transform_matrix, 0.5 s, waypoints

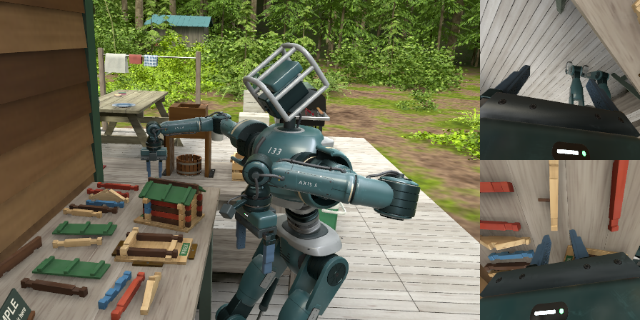R 297 -625 117, -1 1 -100, -92 40 1, 37. L 363 357 238, 0 0 -100, 0 -100 0, 110. Base. Camera 810 1085 722, -46 -84 -29, -88 47 4
right matrix: -0.396 -0.918 -0.006 0.297 -0.918 0.396 0.005 -0.625 -0.002 0.007 -1.000 0.117; gripper: 0.037
left matrix: 1.000 0.000 0.003 0.363 0.000 -1.000 -0.004 0.357 0.003 0.004 -1.000 0.238; gripper: 0.110
base: 0.000 0.000 0.000

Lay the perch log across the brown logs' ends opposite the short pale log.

right matrix: -0.627 -0.779 -0.007 0.260 -0.779 0.627 -0.004 -0.693 0.007 0.002 -1.000 0.050
left matrix: 1.000 0.000 0.002 0.362 0.000 -1.000 -0.004 0.357 0.002 0.004 -1.000 0.238
